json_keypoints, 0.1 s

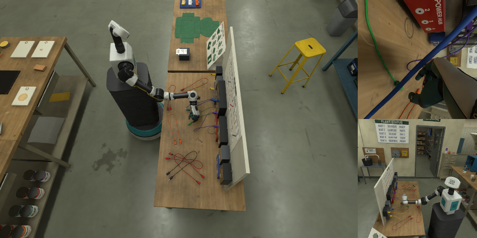R 506 -483 67, -54 -39 -74, 59 -81 0, 19, tips 15 23 125, 15 71 125, 7 43 74, -10 40 66, -21 39 60. Base. Camera 372 -1251 1562, 1 47 -88, 99 -12 -5
{"arm": {"points": [570.5, -435.7, 156.1, 494.2, -467.0, 66.8, 517.0, -498.6, 66.8], "thumb": [14.7, 23.3, 124.7], "index": [15.2, 71.1, 124.9], "middle": [6.5, 43.3, 73.8], "ring": [-9.7, 40.4, 65.7], "little": [-21.4, 39.0, 59.8]}, "base": [0.0, 0.0, 0.000]}

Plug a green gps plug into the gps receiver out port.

{"arm": {"points": [572.4, -432.6, 122.6, 488.3, -471.6, 43.9, 511.3, -502.6, 44.2], "thumb": [14.9, 22.8, 124.6], "index": [14.9, 71.2, 124.9], "middle": [6.5, 43.4, 74.0], "ring": [-9.8, 40.5, 65.3], "little": [-21.0, 39.1, 59.3]}, "base": [0.0, 0.2, 0.000]}
